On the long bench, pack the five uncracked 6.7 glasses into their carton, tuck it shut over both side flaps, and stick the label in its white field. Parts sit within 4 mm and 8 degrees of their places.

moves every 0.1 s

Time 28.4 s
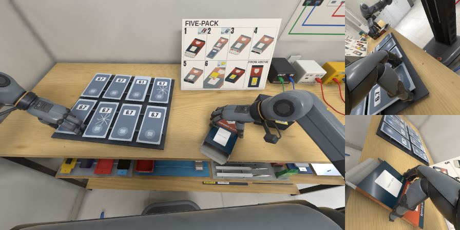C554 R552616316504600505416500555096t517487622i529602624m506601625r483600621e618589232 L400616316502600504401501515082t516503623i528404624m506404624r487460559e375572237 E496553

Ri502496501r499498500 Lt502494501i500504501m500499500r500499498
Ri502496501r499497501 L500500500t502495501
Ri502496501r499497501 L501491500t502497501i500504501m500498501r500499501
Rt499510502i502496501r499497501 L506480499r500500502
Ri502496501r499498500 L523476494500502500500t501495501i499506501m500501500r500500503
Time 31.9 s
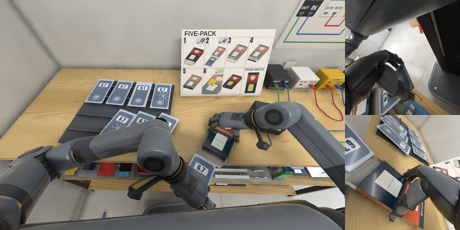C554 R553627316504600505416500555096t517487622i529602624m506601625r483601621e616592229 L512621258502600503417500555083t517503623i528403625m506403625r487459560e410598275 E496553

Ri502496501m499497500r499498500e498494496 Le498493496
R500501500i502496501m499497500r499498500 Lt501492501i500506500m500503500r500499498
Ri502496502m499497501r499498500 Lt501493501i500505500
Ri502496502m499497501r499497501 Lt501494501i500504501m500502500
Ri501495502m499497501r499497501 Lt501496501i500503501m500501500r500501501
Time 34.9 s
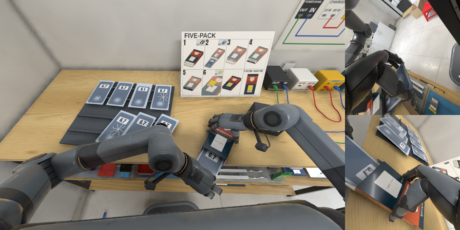C554 R552628316503600506416500555096t517487622i529603625m506600625r483599621e616592228 L525630272522595524419504559083t517503623i528404625m506403625r487458558e411601271 E496553

Ri501495501m499499500r498498500 L519500528t501492501i500506500
Ri501495501m499499500r498499500 L518500527499500500500t501493501
Ri501495501m499499500r498499500 L516499524498500501500i500504500
Ri501495501m499499500r498498500 L513501522498500502500t498495501i500503501m500501500r500500501
Rt501511503i501495501m499499500r498498500 L511501517497500501500t499496501i500503501r500501502
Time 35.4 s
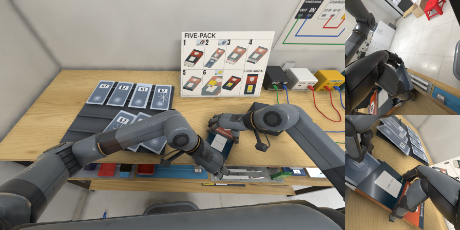C554 R552628316503600506416499555096t517487622i529602625m506600625r483599621e616592228 L533630285519596521419504559084t517504623i528404624m506403624r486457557e422601279 E496553

Ri501495501m499499500r498498500 L506501509498500501500t500497501i500503501m500500501r500501503
Ri501495501m499499500r498498501 L502501503t500495501r500501503
Ri501495501m499499500r498498501 Lt501491501i500505501m500502500
Ri501495501m499499500r498498500 Lt501487502i500507501m500505500r500500499
Ri501495501m499499500r498499500 Lt501488502i500506501
Ri501495501m499499500r498499500 Lt500496501i500502500m500501500r500500499
Ri501495501m499499500r498498500 Lt500501500i500499500m500499500r500500501
Ri501495501m499499500r498498500 Lt500502500i500498500m500498500
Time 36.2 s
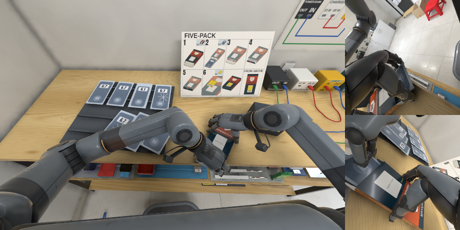C554 R552628316503600506416499555096t517487622i529602625m506600625r483599621e616592228 L534630286519596520419504558085t516505623i528403624m506403625r487458559e424600281 E496553

Ri501495501m499499500r498498500 Lt500503500i500498500m500497500
Ri501495501m499499500r498498501 Lt500503500i500498500m500497500
Ri501495501m499499500r498498501 Lt501503499i500497500m500497500
Ri501495501m499499500r498498500 Li500498500m500499500
Ri501495501m499499500r498499500 Lt501501500
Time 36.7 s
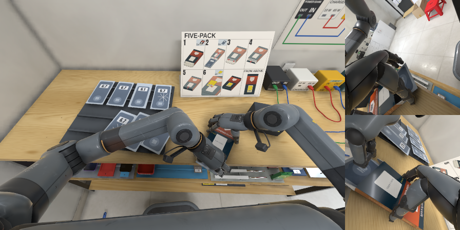C554 R552628316503600506416499555096t517486622i529602625m506600625r483599621e616592228 L534630286519596520419504558094t517510623i529399624m506399625r487458560e424600280 E496553

Ri501495501m499499500r498499500
Ri501495501m499499500r498498500 L500499500
Ri501495501m499499500r498498500 L496492496t500499500
Rt501512503i501495501m499499500r498498500 L491484493
Ri501495501m499499500r498498501 L480479497499499501500i500499500r500501503
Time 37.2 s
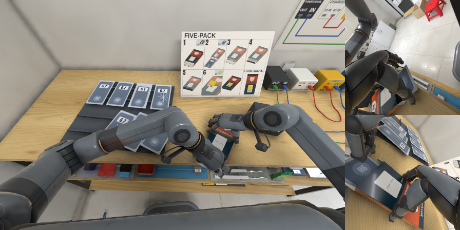C554 R552628316503600506416499555096t517487622i529602625m506600625r483599621e616592228 L532627285519596520419504558094t517509623i529399624m506399625r487458560e422599280 E496553

Ri501495501m499499500r498498501 L467478505499498502500m500499500r500501505
Ri501495501m499499500r498498501 L453481517498497503500r500501505
Ri501495501m499499500r498499500 L443485526497496505500
R500502500500500499500i501495501m499499500r497499500 L437486530497496505500r500500502
Ri501495501m499499500r497499500 L436486531497496505500
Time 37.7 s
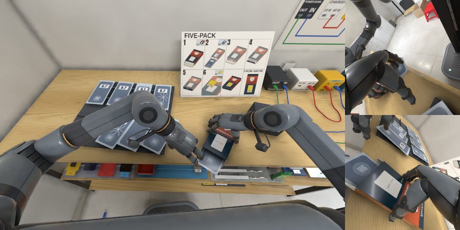C554 R552628316503600506416499555096t517487622i529602625m506600625r483599621e616592228 L506617294512598518416501554094t517509623i529398624m506398625r487460566e403591275 E496553

Ri501495501m499499500r498499500 L436488531497496506500
Ri501495501r498499500 L435490532497496506500
Ri501495501r498499500 L435494533497496506500
Ri501495501r498498500 L435497533497496506500
Ri501495501r498498500 L434499533497495506500
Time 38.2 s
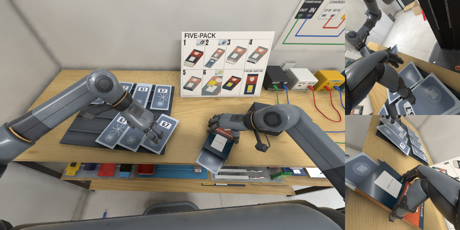C554 R552628316503600506416499555096t517487622i529602625m506600625r483599621e616592228 L472613311502599513412495547094t517509623i529398624m506398625r487460567e387580265 E496553

Ri501495501r498498500 L434501532497495506500
Ri501495501r498498500 L435503532497496506500
Ri501495501r498498501 L437505531497496505500
Ri501495501r498498501 L445505528498496505500
Ri501495501r498498501 L454505523498497504500
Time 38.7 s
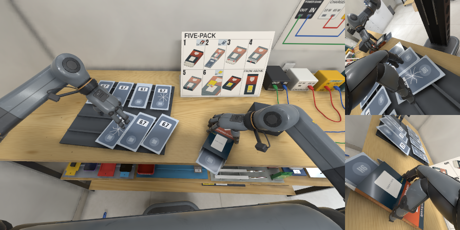C554 R552628316503600506416499555096t517486622i529602625m506600625r483599621e616592228 L439614327493599508409490541094t517509623i529398624m506398625r487460567e382572262 E496553

R501502500i501495501r497499500 L469509515499498503500
Ri501495501r497500500 L484513508
Ri501495501r497500500 L494510504500499502500
Ri501495501r497499500 L498505502
Ri501495501r497499500 L500501500
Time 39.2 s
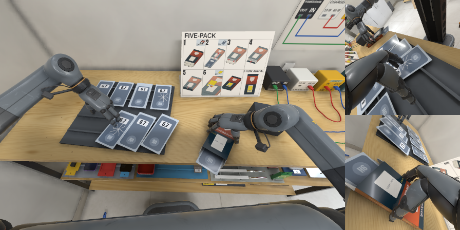C554 R552628316503600506416499555096t517487622i529602625m506600625r483599621e616592228 L430618331489599506409488539094t517509623i529398624m506398625r487460567e382572263 E496553

Ri501495501r497499500
Ri501495501r497499500 L500500500
Ri501495501r497498500 L500506501500501500500
Ri501495501r497498500 L501513501
Ri501495501r497498500 L501514500
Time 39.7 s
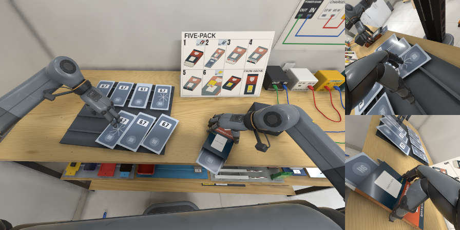C554 R552628316503600506416499555096t517487622i529602625m506600625r483599621e616592228 L430621331489599506409487539094t517509623i529398624m506398625r487460567e383573263 E496553

Ri501495501r497498500 L501510500
Ri501495501r497498500 L500506500
Ri501495501r498498501
Ri501495501r498497501
Ri501495501r497498501 Lm500499500
Ri501495501r497499500
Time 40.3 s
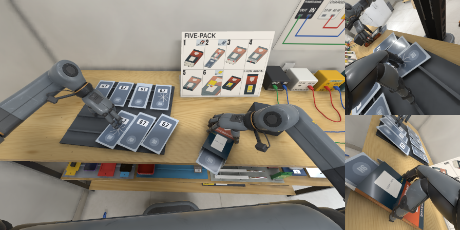C554 R552628316503600506416499555096t517487622i529602625m506600625r483598621e616592228 L430623331490599506409488539094t517509623i529398624m506398625r487460567e383574263 E496553

Ri501495501r497499500 L495503501500498501500
Ri501495501r497499500 L490503501500496501500
Ri501495501r497498500 L487502501500494501500
Ri501495501r497498500 L486502501500493501500
Ri501495501r497498500 L486502501500493501500m500503501
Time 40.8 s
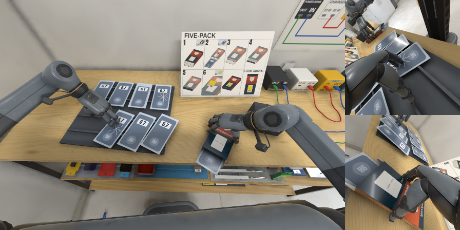C554 R552628316503600506416499555096t517487622i529602625m506600625r483599621e616592228 L425623332490599506406488532095t517509623i529398624m506395624r487460567e381573260 E496553

Ri501495501r497498500 L486502501500494501500m500504501
Ri501495501r498498501 L486502501500494501500
Ri501495501r498498501 L485502501500493501500m500505501e498502493
Ri501495501r498498501 L486502501500493501500e498501493
Ri501495501r497499500 L486502501500494501500
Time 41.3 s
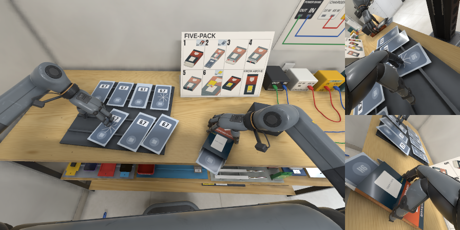C554 R552629316503600506416499555096t517487622i529602625m506600625r483599621e616592228 L418624332489599504403489521094t517509623i529398624m506398625r487460567e380573256 E496553

Rt501513504i501495501r497499500 L487502501500494501500
Ri501495501r497499500 L488502501500495501500m500503500
Ri501495501r497499500 L492496501500497501500
Ri501495501r497499500 L496490500
Ri501495501r497499500 L500491500m500499500
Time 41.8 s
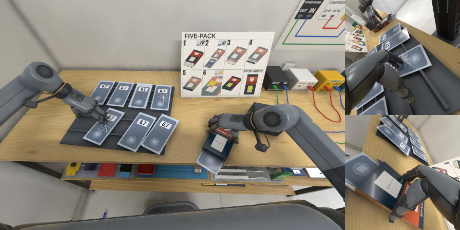C554 R553629316504600506416500555096t517486621i529602625m506600625r483599621e616592228 L414622332489599504402488514093t517509623i529398624m506401625r487460567e379571254 E496553

Ri501495501r497498500 L501496500m500498500
Ri501495501r497498500 Lm500497500
Ri501495501r497498500 L500500501
Ri501495501r498498500 Lm500499500
Ri501495501r498498501
Ri501495501r498498501 L505500500
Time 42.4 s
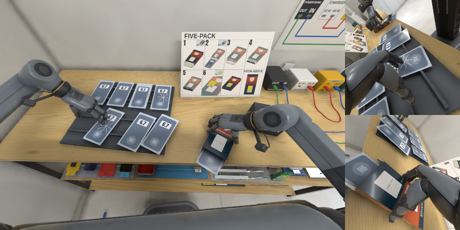C554 R552629316504600506416500555096t517486621i529602625m506600625r483599621e616592228 L414621332488599504402488514094t517509623i529398624m506398625r487460567e378570254 E496553

Ri501495501r498498501 L514500499500502500500
Ri501495501r497499500 L526500498500505501500
Ri501495501r497499500 L537500497500507500500
Ri501495501r497499500 L544500496499508500500
Ri501495501r497499500 L547500495499508500500
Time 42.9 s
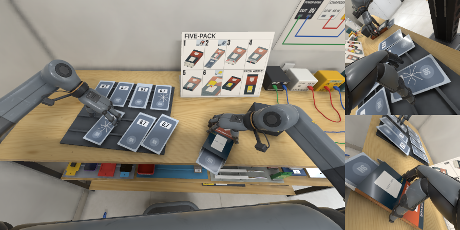C554 R552629316504600506416500555096t517486621i529602625m506600625r483599621e616592228 L431621330488599504404487525094t517509623i529398624m506398625r487460567e381573259 E496553

Ri501495501r497499500 L549500495500508500500
Ri501495501r497499500 L549501495500509500500
Ri501495501r497498500 L544501495500508499500
Ri501495501r497498500 L536502496500506499500
Ri501495501r498498500 L525504498500504500500
